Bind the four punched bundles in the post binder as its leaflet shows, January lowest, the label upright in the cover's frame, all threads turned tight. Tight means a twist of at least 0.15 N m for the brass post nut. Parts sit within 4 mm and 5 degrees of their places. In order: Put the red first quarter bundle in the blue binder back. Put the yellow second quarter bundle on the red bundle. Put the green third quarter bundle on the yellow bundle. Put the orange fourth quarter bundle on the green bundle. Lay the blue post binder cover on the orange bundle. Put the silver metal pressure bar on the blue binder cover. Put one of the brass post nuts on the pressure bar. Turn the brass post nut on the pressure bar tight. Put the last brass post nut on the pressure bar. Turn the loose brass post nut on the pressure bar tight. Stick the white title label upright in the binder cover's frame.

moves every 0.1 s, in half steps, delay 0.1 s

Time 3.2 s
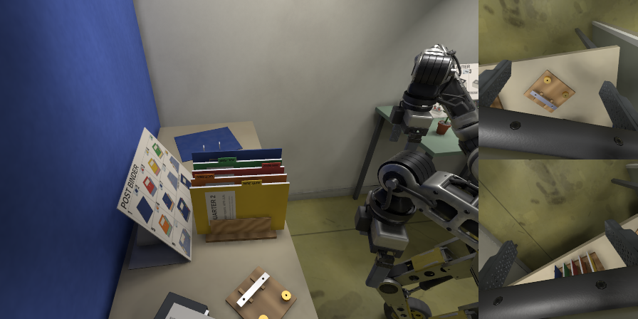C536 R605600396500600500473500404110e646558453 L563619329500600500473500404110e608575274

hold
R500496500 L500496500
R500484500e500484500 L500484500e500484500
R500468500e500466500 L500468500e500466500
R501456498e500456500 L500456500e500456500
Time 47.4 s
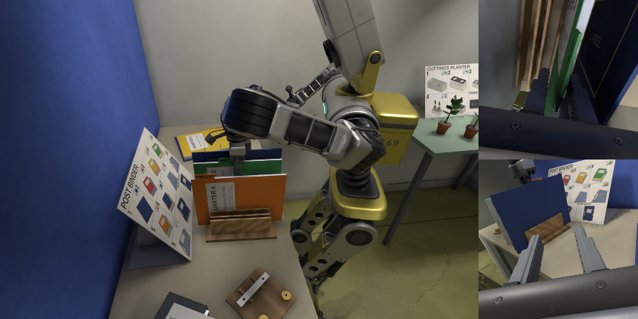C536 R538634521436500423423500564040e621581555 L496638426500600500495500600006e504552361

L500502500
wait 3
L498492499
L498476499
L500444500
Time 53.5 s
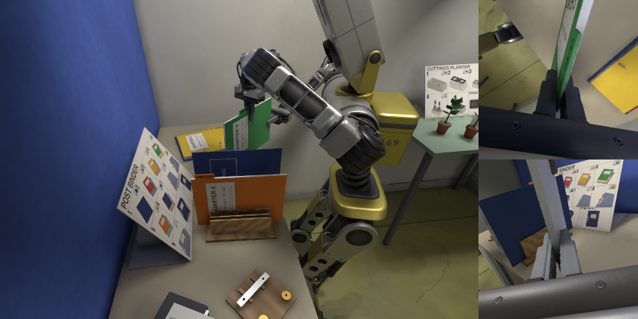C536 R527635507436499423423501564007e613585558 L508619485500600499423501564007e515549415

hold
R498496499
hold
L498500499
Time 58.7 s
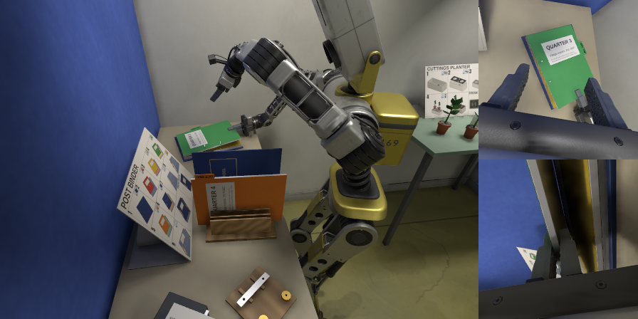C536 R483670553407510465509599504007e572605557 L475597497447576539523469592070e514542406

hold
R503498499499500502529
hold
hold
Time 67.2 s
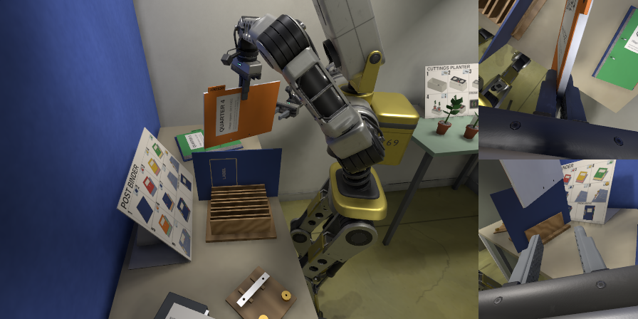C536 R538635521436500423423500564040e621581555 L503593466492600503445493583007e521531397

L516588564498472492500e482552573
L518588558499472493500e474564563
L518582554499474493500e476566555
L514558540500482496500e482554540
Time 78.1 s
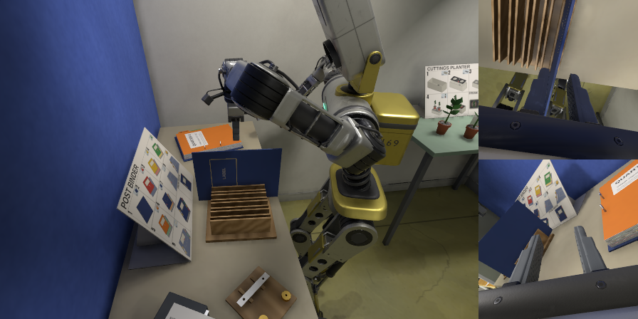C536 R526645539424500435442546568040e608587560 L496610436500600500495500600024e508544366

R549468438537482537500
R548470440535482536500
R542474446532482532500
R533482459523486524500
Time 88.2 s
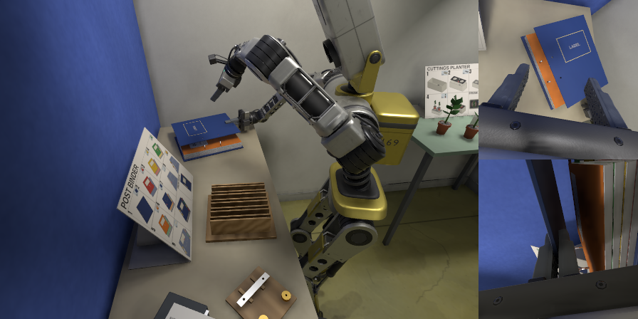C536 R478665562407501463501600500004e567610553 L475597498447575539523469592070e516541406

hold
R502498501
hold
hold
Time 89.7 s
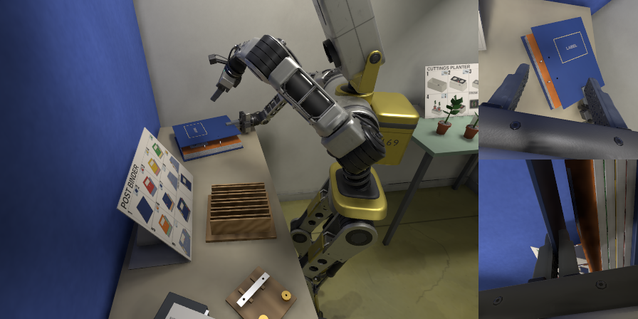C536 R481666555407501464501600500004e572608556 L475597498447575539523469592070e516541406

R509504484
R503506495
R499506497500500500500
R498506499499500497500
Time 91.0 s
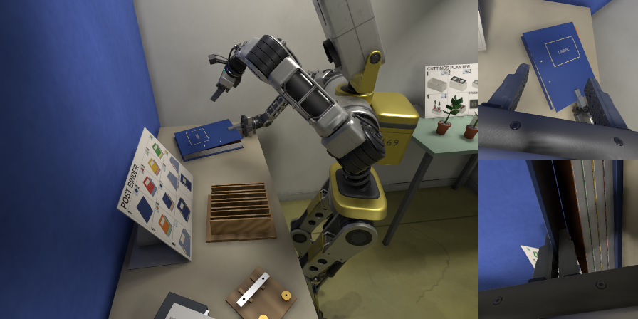C536 R483669552407507464507600502004e573607556 L475597498447575539523469592070e516541406

hold
R503500502 L496498495498502499500
R507500508 L487494490496504500500
R514500520501500498500 L477488476496506500500
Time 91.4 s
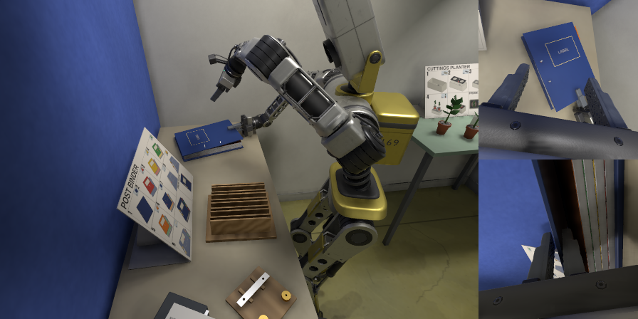C536 R483669552407506464506600502012e573607556 L474596497448576539524470592070e515541406

R522500531502500497500e504490505 L466484458496506500500
R528500539503500495500 L463482440
R533500544505502491500 L466482430503496499500
R534498538511504488521 L474486437504494500500e495486440
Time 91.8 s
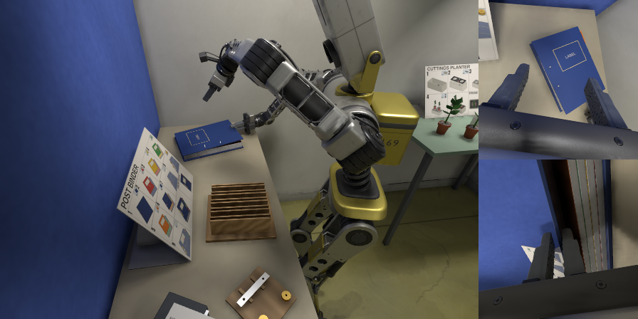C536 R488670559407510465509600504012e576605558 L467593487449577538526471592070e511540394

R530494524521510482500 L483490456504494500500e500488459
R519490499532512477500 L492494477e501492478
R507484476539512472500 L497500489502498501500
R494478458540508465500
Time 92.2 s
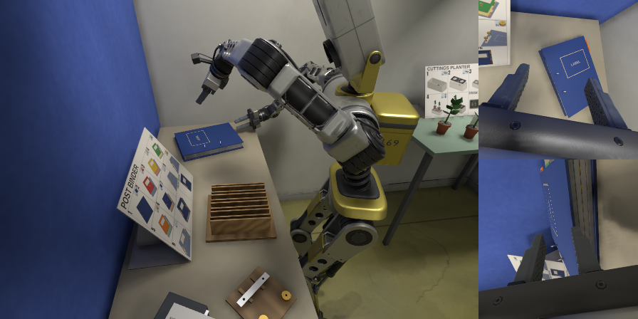C536 R493668562408529475525595521033e588594561 L464591478447575539523469592070e511538388

R485478445540502463500
R481482448531496465500
R487490463519494474500
R488492477513496482500
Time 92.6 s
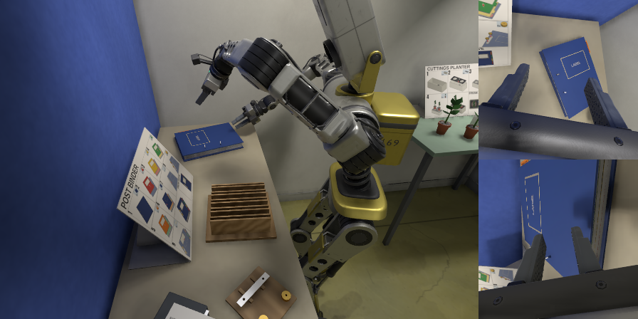C536 R490663552418556487546577544033e593589562 L464591478447575539523468592070e511538388

R490494481509496484500
R491492479509494484500
R491494479509494484500
R484488471512492479500
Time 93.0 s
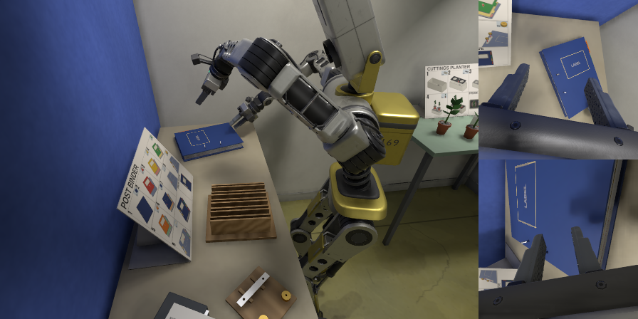C536 R488662548425565489553569550033e589585562 L464591478447575539523468592070e511538388

R479480456517486466500e447478496
R478472446520480456500e430476490
R480470443519478454500e421482485
R483468445518476453500e410484477
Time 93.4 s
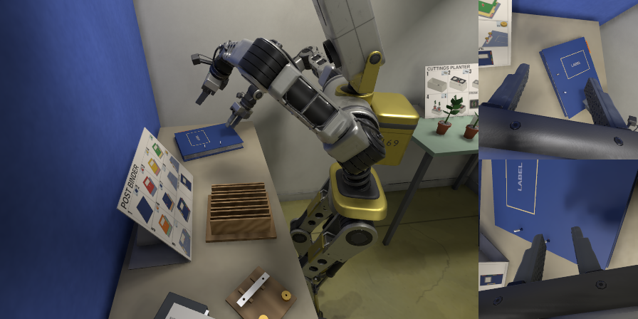C536 R484657539444582491561548563033e578581560 L464591478447575539523468592070e511538388

R488466445514476451500
R488462447513476452500
R490460448514476455500
R494466458512480463500
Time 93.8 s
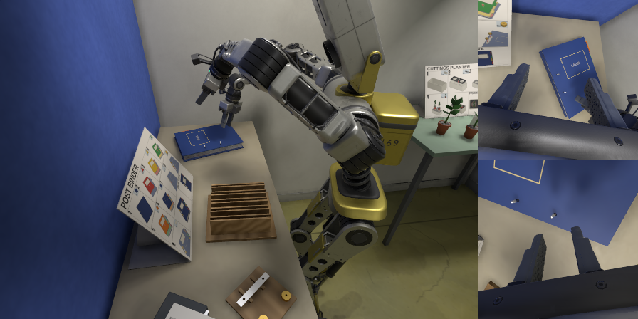C536 R481649526482598496558514580033e553574551 L464591478447575539523468592070e511538388

R498476471509486473500
R499488486504492484500
R498496495
R500500500
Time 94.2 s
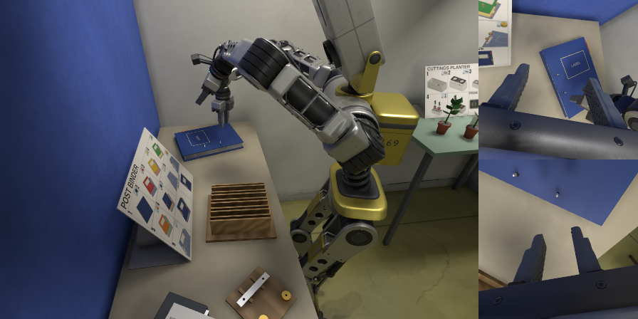C536 R480644520500600500551500586033e545571545 L464591478447575539523468592070e511538388

hold
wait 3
R499502502
hold
R499502502
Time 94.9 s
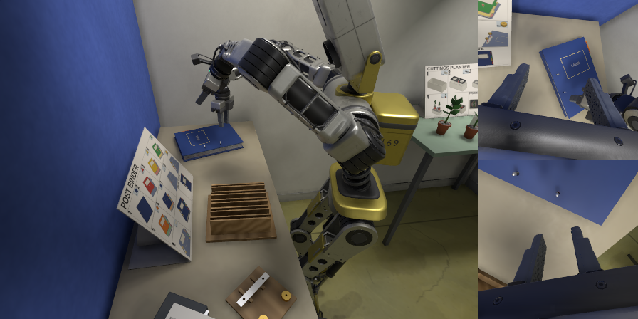C536 R480644520499600500551500586033e546572545 L464591478447575539523468592070e511538388

hold
hold
hold
B498500506
B495500518
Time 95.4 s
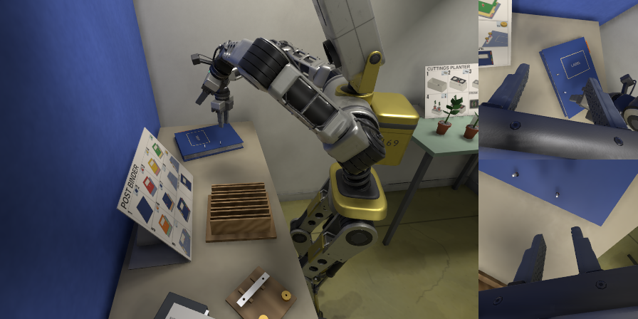C536 R480644520499600500551500586033e546572545 L464591478447575539523468592070e511538388

B491500531
L499498497 B488500542
R499498497 L499498497 B485499551
B483499560
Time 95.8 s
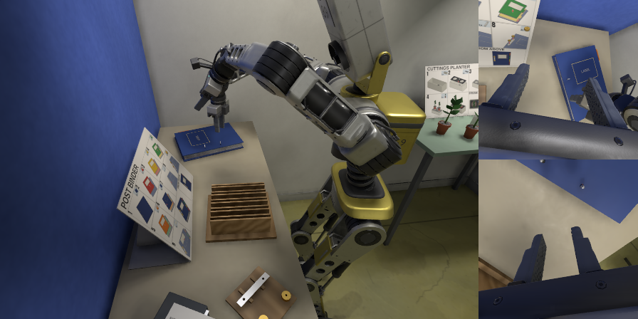C536 R474644504499600500540500592033e536572537 L464591461442575532511468594070e523538377

L501500498 B481499567
R501500498 B480499572
B479498575
R500500500 B479498576
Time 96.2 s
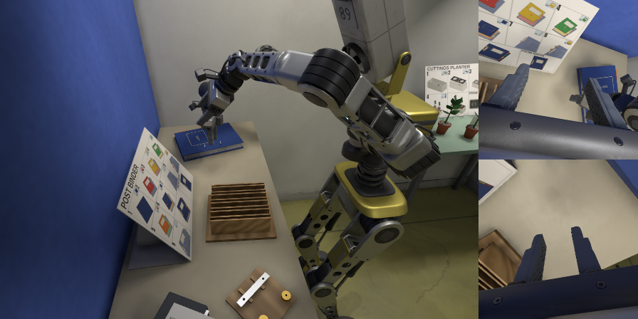C536 R470644476499600500519500598033e523572522 L469591431437575519490468594070e545538362

B479498574
B481499570
B482499564
B484499557
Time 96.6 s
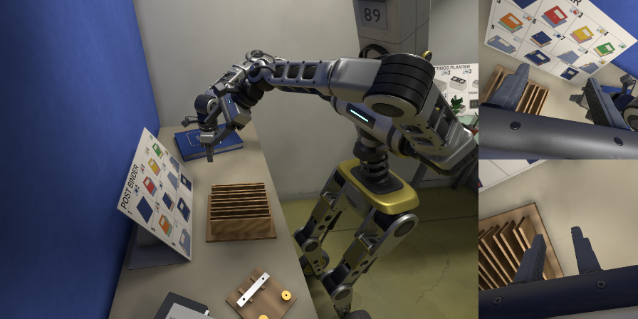C536 R471644451499600500500500600033e515572508 L479591407434575506473468591070e563538354

B487499548
R499500502 L499500502 B490500537
B493500525
R499500502 L499500502 B497500512
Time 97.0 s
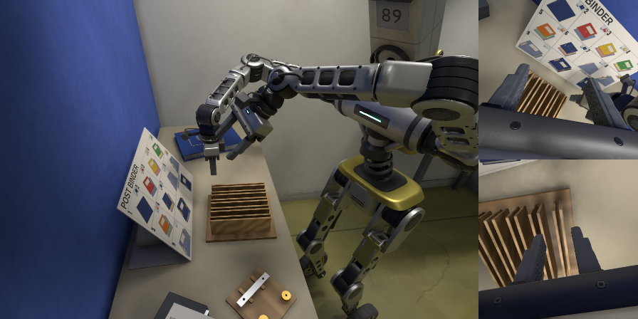C536 R475644433499600500486500599033e510572494 L489591390434575497460468586070e583538350

R500500504 L500500504 B499500506
L498502503 B500500512
B500500525
R502500497 L500500496 B500500538
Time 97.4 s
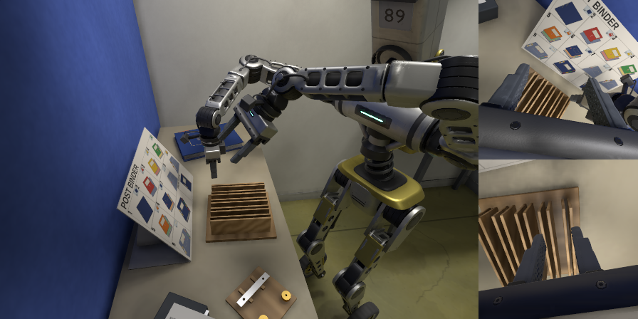C536 R475644429499600500483500598033e509572492 L491591387434575495457469585070e585538350

R500500496 L500500496 B500500549
B500500559
R501500498 L501500498 B500500566
B500500571
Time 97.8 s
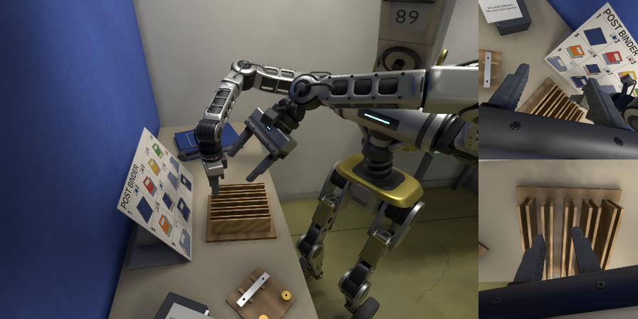C536 R478644402499600500465500594033e500572469 L502591364436575483442468575070e602538344

B500500574
R500500500 B500500575
B500500574
B500500570
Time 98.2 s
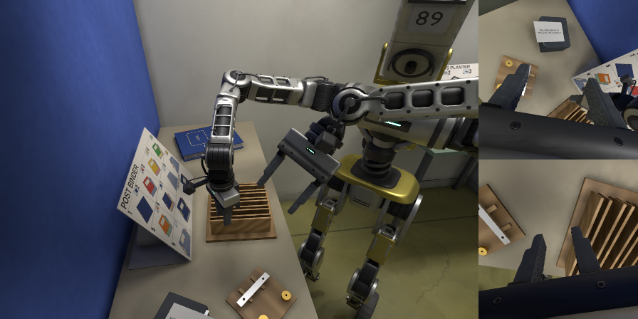C536 R490644371499600500444500583033e495572441 L521591339442575469427468560070e623539343

B500500564
B500500556
B500500547
R499500502 B500500537
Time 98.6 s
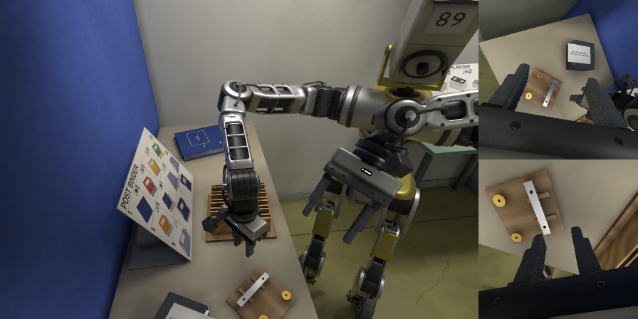C536 R503644349499600500431500572033e496572419 L539591323448575459417468546070e639539345

L499500502 B500500525
B500500511
R496500502 L496500502
hold
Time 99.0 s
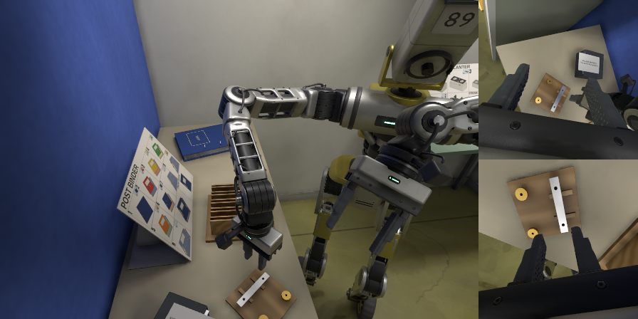C536 R506644344499600500427500569033e496572414 L544591320450575457415468542070e643538346

hold
hold
R500510500
R500524500
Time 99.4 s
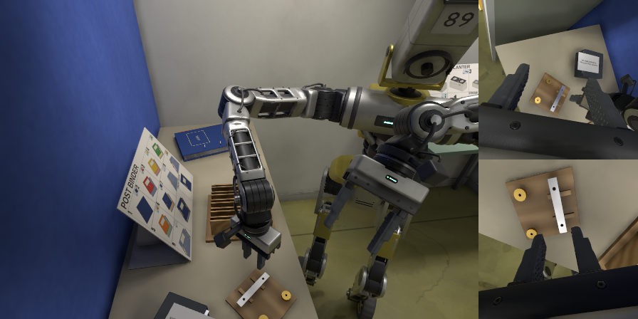C536 R506645344499600499427500569033e496572414 L544591320450575457415468542070e642539346

R500544500
R503558499 L500500500
R502566501
R502564501501500498500
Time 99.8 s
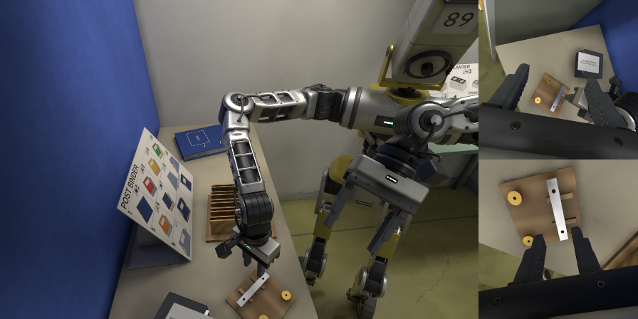C536 R506657345500600500427500569033e496578412 L544591320450575457415468542070e642539346

R502548501e504518489
R501528498
R500512500
hold
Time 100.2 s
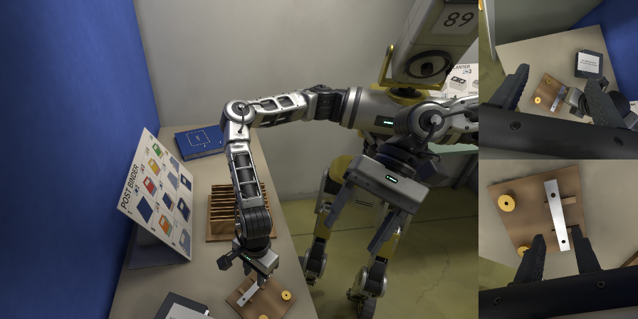C536 R507664345500600500427500569033e497581410 L544591320450575457415468542070e642538346

R500500500
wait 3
R500510500
R500522500
R500538500499502502500
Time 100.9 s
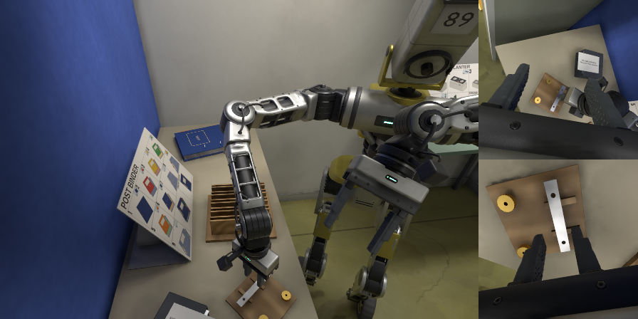C536 R507665345500600500427500569033e497581410 L544591320450575457415468542070e642538346

R499550502499504502500
R499552502
R500544500
R500530500
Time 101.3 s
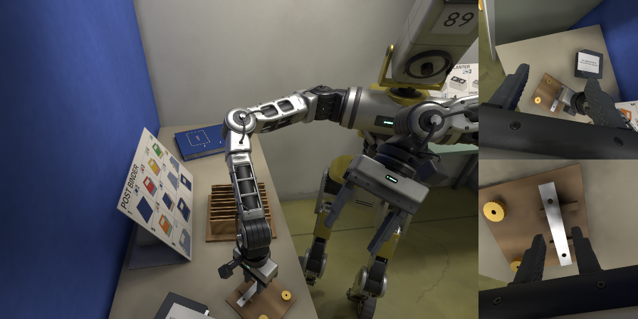C536 R507675345500600500429500570033e498586408 L544591320450575457415468542070e642538346

R500516500e504502493
R500506500
hold
hold
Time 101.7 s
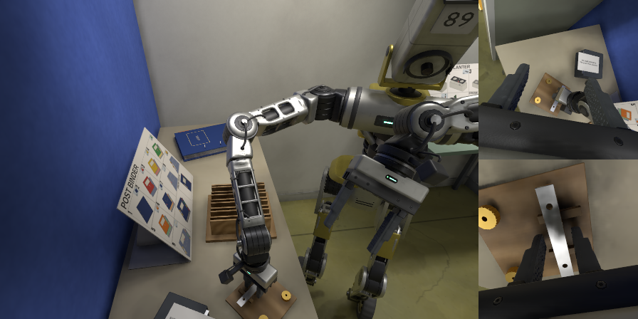C536 R507679345500600500429500570033e499588407 L544591320450575457415468542070e642538346

R500500500500500500467
R500502500
hold
hold
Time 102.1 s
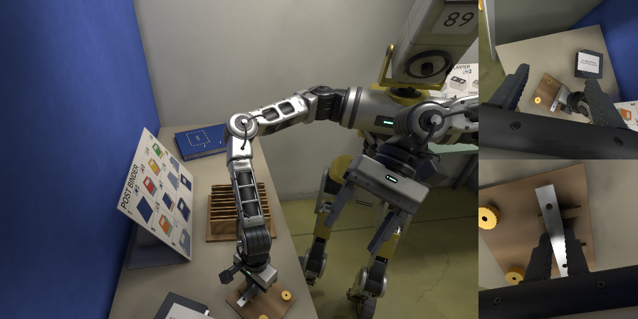C536 R507679345500600500429500570017e499588407 L544591320450575457415468542070e642538346

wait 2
R500492500
R497480501
R486466504493504505500
R474456510482508511500
R451456521470512517500
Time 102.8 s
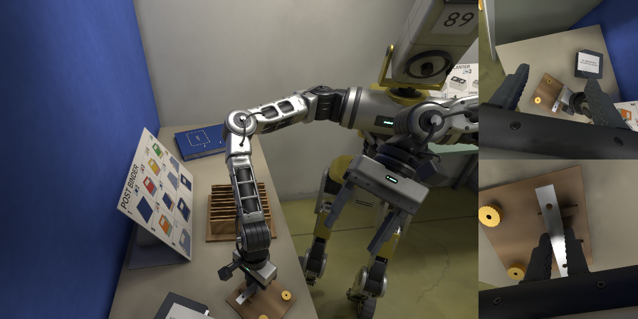C536 R505674345497600496430501571017e496584412 L544591320450575457415468542070e642538346

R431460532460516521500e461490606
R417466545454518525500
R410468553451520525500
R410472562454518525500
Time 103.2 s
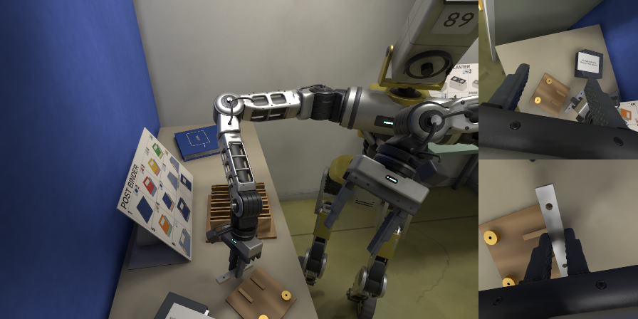C536 R489666353478592467438513577017e488583439 L544591320450575457415468542070e642539346

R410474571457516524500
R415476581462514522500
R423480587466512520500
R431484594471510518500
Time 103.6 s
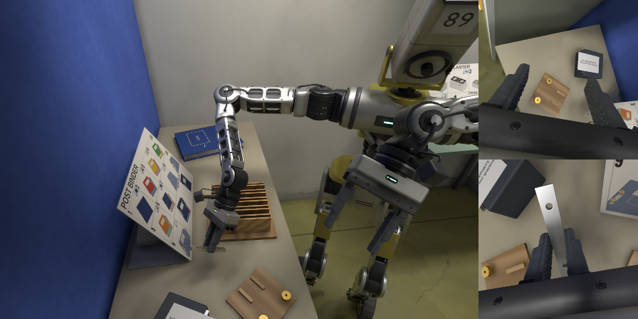C536 R470660370459573445444528578017e492588468 L544591320450575457415468542070e643539346

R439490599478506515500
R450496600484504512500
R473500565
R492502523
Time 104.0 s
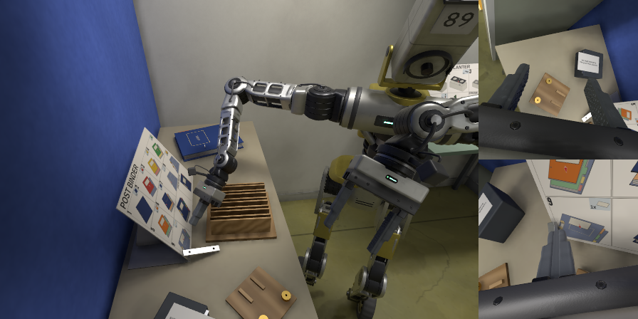C536 R458658391450559436445535576000e500588486 L544591320450575457415468542070e642539346

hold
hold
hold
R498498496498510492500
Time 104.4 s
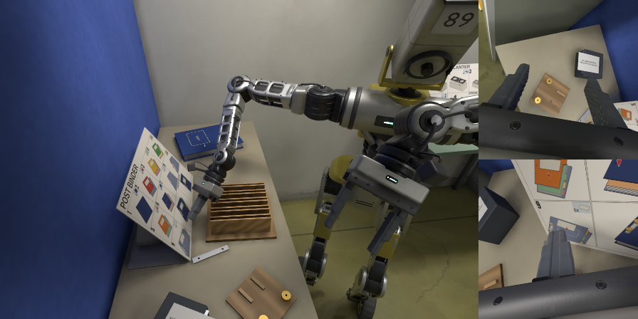C536 R458658391450559436445535576000e500588486 L544591320450575457415468542070e642539346

R495494493492522482533
R493492487485540469500
R492492482481556457500
R496496479478564449500
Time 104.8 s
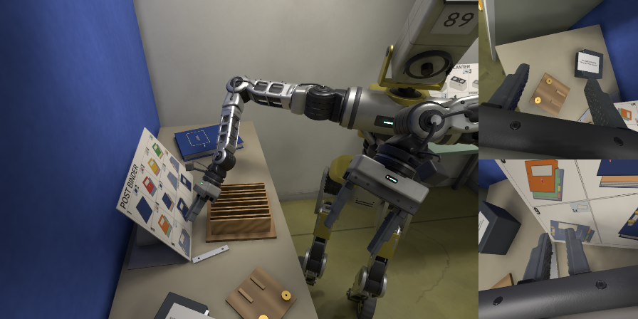C536 R457657390448562441464546581032e499588484 L544591320450575457415468542070e642539346

R499500481479568447500
R504504484479570447500
R509508484480570450500
R512512486481570452500
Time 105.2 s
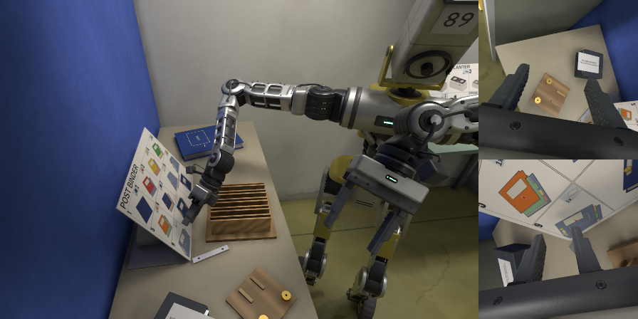C536 R457657385450577459535561571033e493588473 L544591320450575457415468542070e642539346

R515512486483572453500
R517514487483576456500
R520516486487578458500
R521516487489578459500e486492451
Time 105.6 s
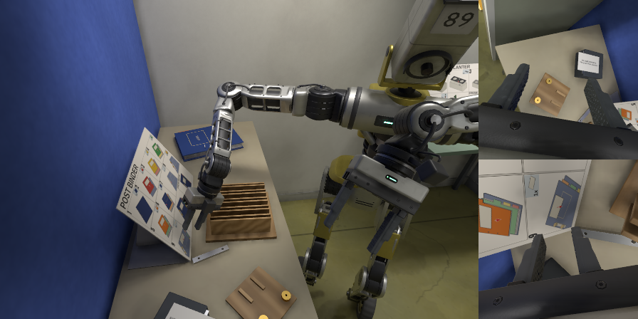C536 R461660382460588474584547529033e490587462 L544591320450575457415468542070e642539346

R523516488489580462500e489492455
R525516489492582466500e489494455
R525516489494582467500e493498455
R526514487495584468500e497500457
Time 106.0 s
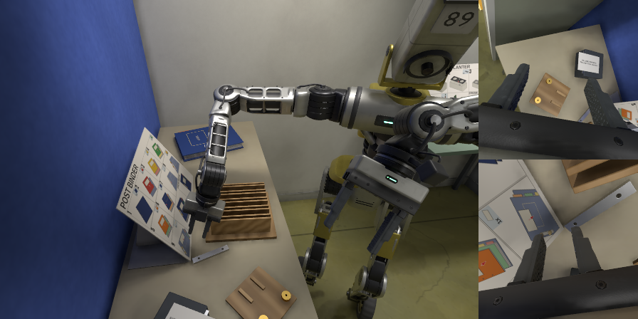C536 R465664380473595487595524477033e489586454 L544591320450575457415468542070e642538346

R527514488499584469500e497502457
R527514488501580473500
R525512489502572476500
R518510492503554483500
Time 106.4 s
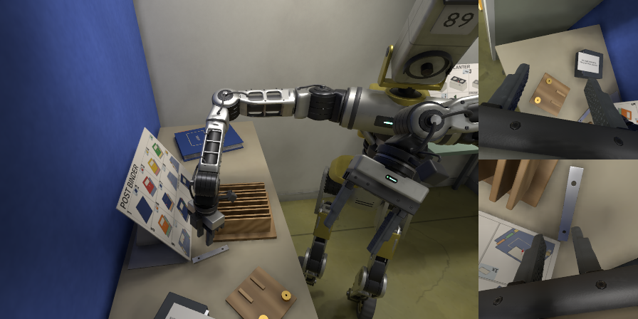C536 R472667377493600498560503420033e488587444 L544591320450575457415468542070e642539346

R512506495501534489500
R506502497501516494500
hold
R500500500500500500500
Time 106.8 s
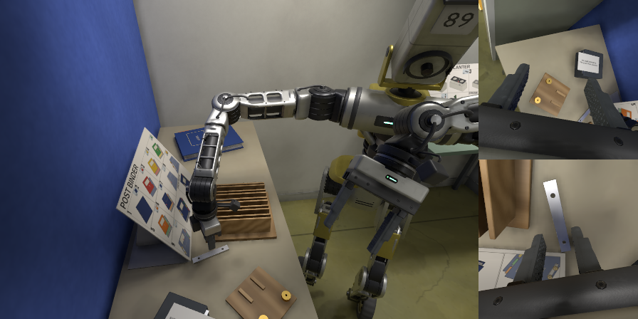C536 R474668376500600500541500409033e488587442 L544591320450575457415468542070e642539346

hold
R498502499500500500497
R498514499
R500528500
R500542500499498502500
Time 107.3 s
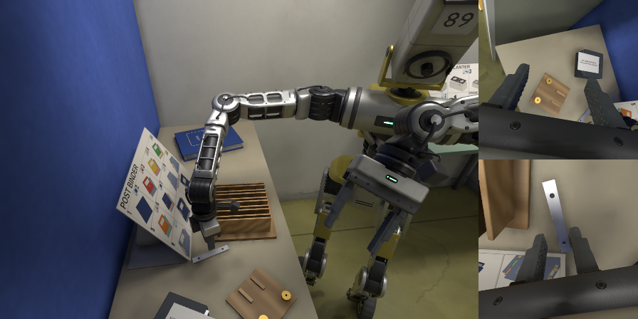C536 R474670376500600500541500409030e488588441 L544591320450575457415468542070e643539346

R498552499
R498550499
R500538500e502508488
R500524500e501502489
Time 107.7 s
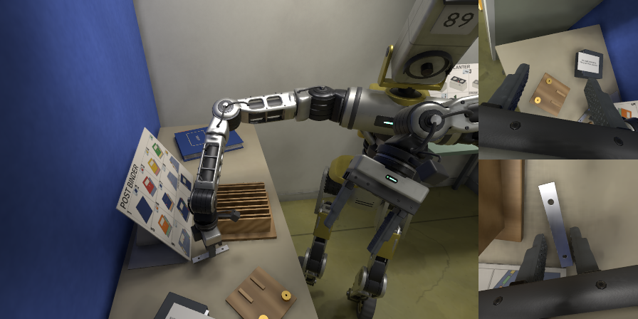C536 R474680376500600500542500409030e489591438 L544591320450575457415468542070e643539346

R498514499
hold
R500502500
R500500500500500500470
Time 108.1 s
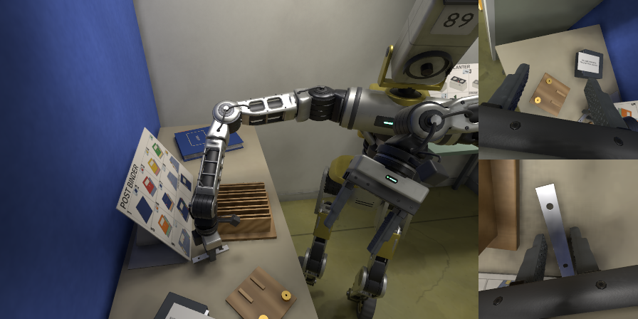C536 R474683376500600500542500409030e489592436 L544591320450575457415468542070e643539346

hold
R500502500
hold
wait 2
R502490501
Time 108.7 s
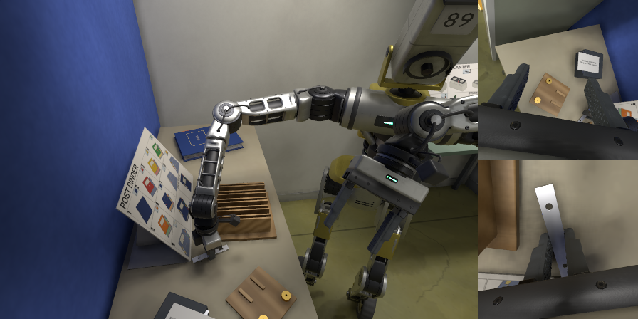C536 R474683376500600500542500409017e489592436 L544591320450575457415468542070e643539346

R502474501
R501448498
R500428500
R499420502498504499500
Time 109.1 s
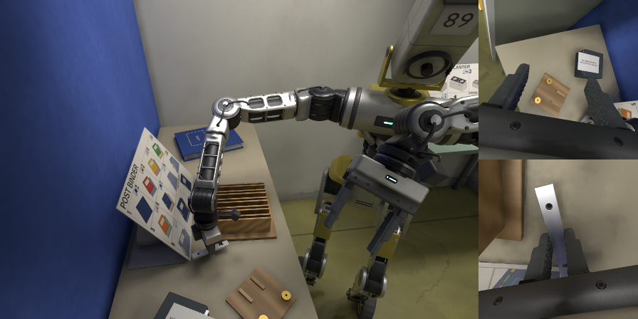C536 R474673376499600500542500409017e488589440 L544591320450575457415468542070e643539346

R497420505498510499500
R492430514496530495500
R486444524491552492500
R479462541488572489500
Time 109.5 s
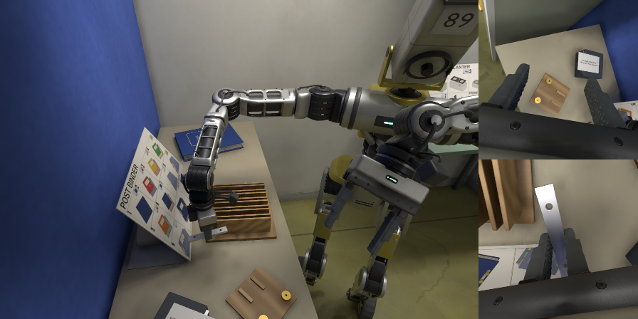C536 R472658379502600495520495402017e488585449 L544591320450575457415468542070e643539346

R473476556486586485500
R468488569485592482500
R467500583488592481500
R467510591490590481500
